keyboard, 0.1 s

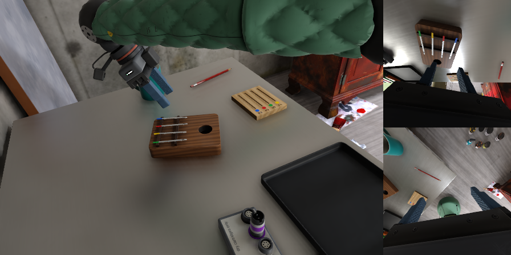R 71 169 933, 0 100 0, 24 0 97, 110. L -100 340 560, 48 88 -3, 6 0 100, 50. Camera 1314, -7 62 78, 99 11 0

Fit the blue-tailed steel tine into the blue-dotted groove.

R> d1 r1 L> f5 l1
